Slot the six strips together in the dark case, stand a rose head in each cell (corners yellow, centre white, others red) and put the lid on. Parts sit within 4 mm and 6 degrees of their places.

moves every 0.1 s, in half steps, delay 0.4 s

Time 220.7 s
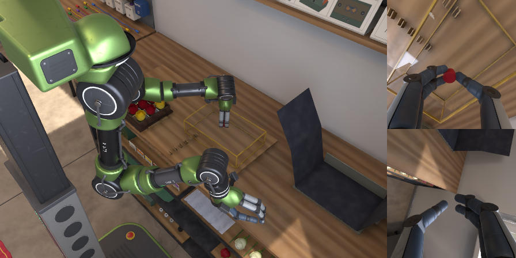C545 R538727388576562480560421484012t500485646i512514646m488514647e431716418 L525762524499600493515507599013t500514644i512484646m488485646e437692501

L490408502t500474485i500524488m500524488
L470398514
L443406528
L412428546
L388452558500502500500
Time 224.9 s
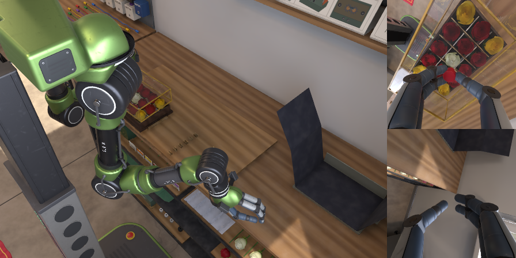C545 R538727389576562479560421484012t500485646i512514646m488514647e431716418 L423747580499600493520507598011t500514643i512484646m488486645e375717498

L498510498
L498510498
L498510498
L498510498
L498510500
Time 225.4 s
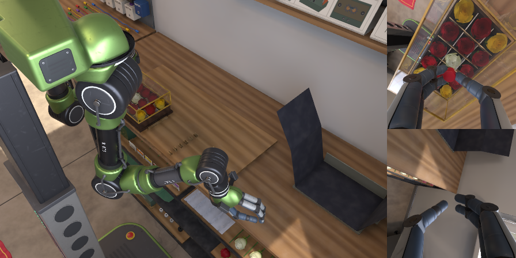C545 R538727389576562479560421484012t500485646i512514646m488514647e431716418 L424749580498600491525509596011t500514643i512484646m488486645e376717498

L498510500
L498510498
L498512498
L498512498
L498510498
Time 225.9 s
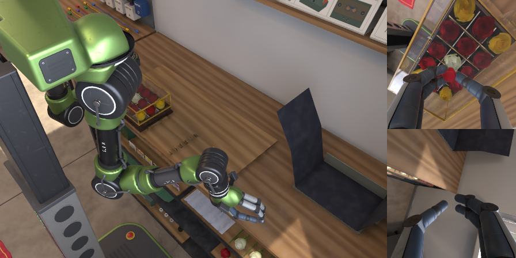C545 R538727389576562479560421484012t500485646i512514646m488514647e431716418 L424752580498600491525509596011t500514643i512484646m488486645e375717498

L498510498
L500510498
L500510500
L500510500
L498510498
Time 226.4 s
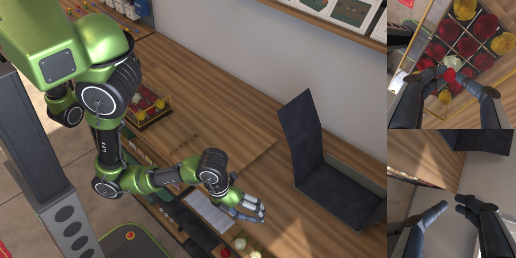C545 R538727389576562479560421484012t500485646i512514646m488514647e431716418 L423755580498600491525509596011t500514643i512484646m488486645e375717497

L498510498
L498506498t500476488i500527486
hold
hold
hold
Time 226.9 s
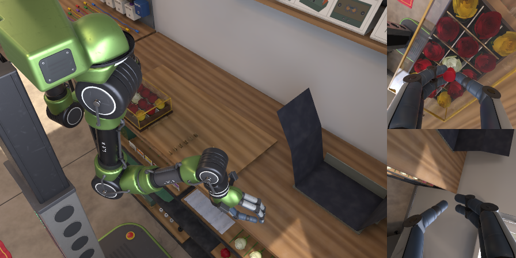C545 R538727389576562479560421484012t500485646i512514646m488514647e431716418 L424758580498600491525509596011t500514643i512484646m488486645e374717496

L498496500
hold
hold
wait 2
L498496498
hold
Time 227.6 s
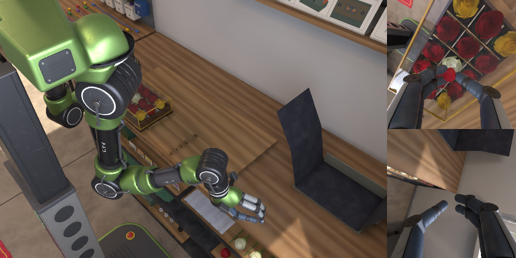C545 R538727389576562479560421484012t500485646i512514646m488514647e431716418 L424759580498600491525509596011t500514643i512484646m488486645e374717496

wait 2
L498500498t500488495i500514494m500512495
L498502498t500500499i500501500m500501500
Lt500501500i500499500m500499500
Lt500502500i500497500m500497500
Lt500503500i500496500m500496500
L498502500t500509501i500492500m500490500
Lt500516502i500488500m500485501
Lt500512502i500491500m500488501
Lm500494500
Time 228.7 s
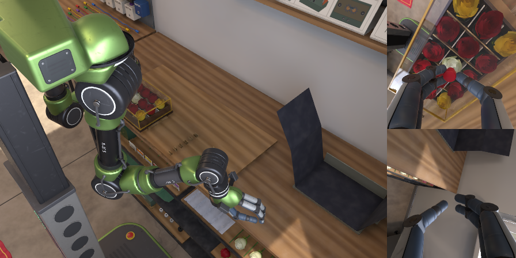C545 R538727388576562479560421484012t500485646i512514646m488514647e431716418 L424759580498600491525509596016t500516643i512482646m488484646e374717496

Lt500505501m500498500
hold
Lt500505500
hold
L498500498t500504501
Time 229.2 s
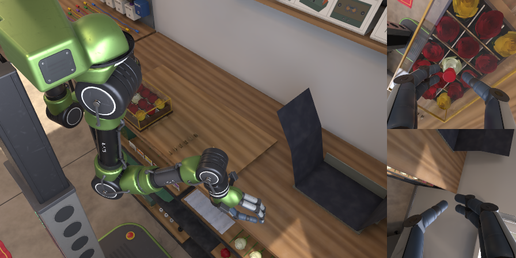C545 R538727388576562479560421484012t500485646i512514646m488514647e431716418 L423759580498600491525509596042t500529645i512470646m488470646e374717496

L498484498
L498460498t500502501
L500428500t500499500
L500400500
L498394500t500497499
L498410498
L498438498t500499500
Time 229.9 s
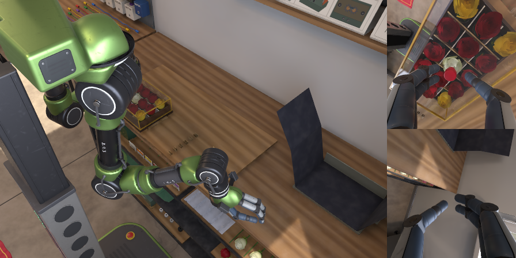C545 R538727389576562479560421484012t500485646i512514646m488514647e431716418 L423757580498600491525509596048t500534646i512470646m488470646e374717496

L498468498
hold
hold
hold
hold
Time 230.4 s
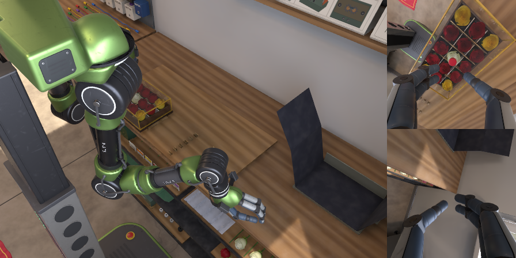C545 R538727389576562479560421484012t500485646i512514646m488514647e431716418 L424739580498600491525509596045t500532645i512470646m488470646e378717501

hold
hold
hold
hold
hold
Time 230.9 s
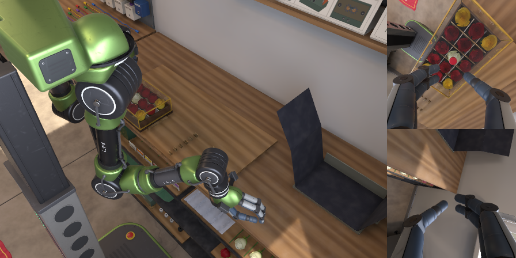C545 R538727389576562479560421484012t500485646i512514646m488514647e431716418 L424737580498600491525509596045t500532646i512470646m488470646e378717502

hold
hold
hold
hold
hold
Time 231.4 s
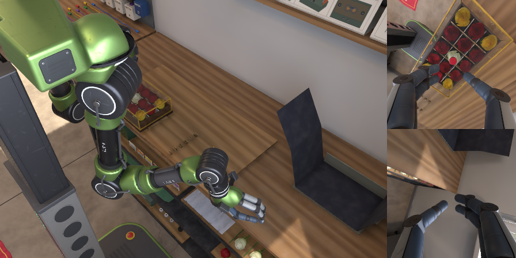C545 R538727389576562479560421484012t500485646i512514646m488514647e431716418 L424737580498600491525509596045t500532646i512470646m488470646e378717502

done
